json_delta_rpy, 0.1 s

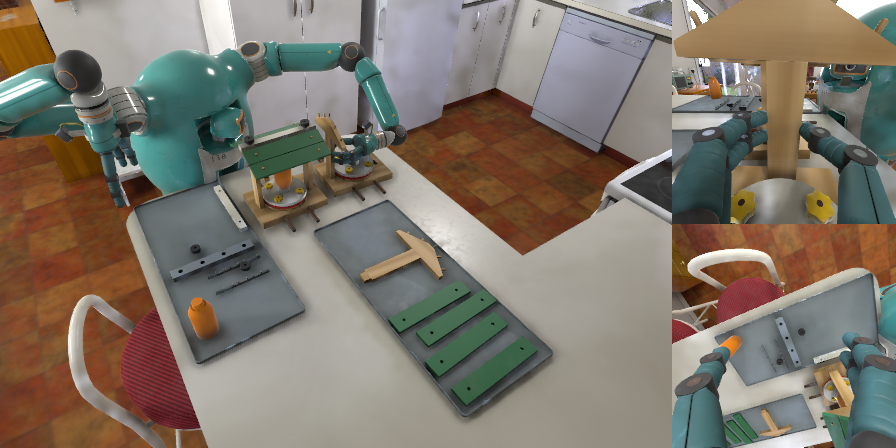R 338 -401 317, 0 -1 -100, -79 61 -1, 125, tips 0 -70 147, 12 72 147, -12 71 147. L 420 190 110, -39 -92 1, -92 39 -1, 31, tips 0 24 144, 12 -24 146, -12 -23 146. Base. Camera 1149 -666 874, -47 55 -69, 77 64 0

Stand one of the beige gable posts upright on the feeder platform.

{"right": {"grip": 1.00}, "left": {"grip": 0.13}}
